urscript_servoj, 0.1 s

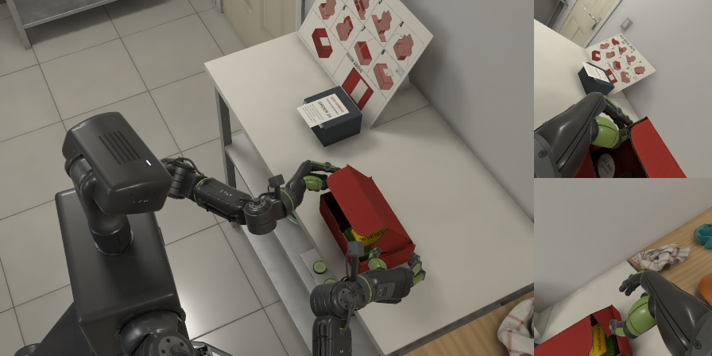R joints 57 47 -58 123 24 -66 128, 542 -92 1024, 44 74 -51, 84 -54 -6, 56, tips 15 11 124, 24 82 125, 6 83 125, -10 40 66, -21 39 59. L joints 25 28 -49 120 -42 -86 156, 536 168 975, 96 -25 -12, -25 -97 4, 0, tips 16 -37 125, 26 -50 126, 6 -52 124, -10 -43 55, -22 -41 50. Torso joints 396. Base. Camera 89 -696 2244, 18 58 -80, 95 -32 -2
servoj([0.9904, 0.8147, -1.0159, 2.1528, 0.4236, -1.1480, 2.2319]) # right
rq_move(106) # right
set_thumb([0.015, 0.011, 0.124]) # right
set_index([0.024, 0.082, 0.125]) # right
set_middle([0.006, 0.083, 0.125]) # right
set_ring([-0.010, 0.040, 0.066]) # right
set_little([-0.021, 0.039, 0.059]) # right
servoj([0.4295, 0.4826, -0.8592, 2.0940, -0.7285, -1.5063, 2.7191]) # left
rq_move(255) # left
set_thumb([0.016, -0.037, 0.125]) # left
set_index([0.026, -0.050, 0.126]) # left
set_middle([0.006, -0.052, 0.124]) # left
set_ring([-0.010, -0.043, 0.055]) # left
set_little([-0.022, -0.041, 0.050]) # left
set_torso([0.396])
set_base([0.000, 0.000, 0.0000])

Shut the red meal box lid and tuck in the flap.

servoj([1.1570, 0.7711, -1.0418, 2.0904, 0.6522, -1.2570, 2.0594]) # right
set_thumb([0.015, 0.012, 0.124]) # right
set_ring([-0.010, 0.041, 0.066]) # right
servoj([0.4282, 0.4850, -0.8609, 2.0933, -0.7306, -1.5019, 2.7210]) # left
set_thumb([0.016, -0.055, 0.118]) # left
set_index([0.021, -0.038, 0.121]) # left
set_middle([0.006, -0.049, 0.123]) # left
set_ring([-0.010, -0.042, 0.056]) # left
set_base([0.000, 0.000, -0.0002])
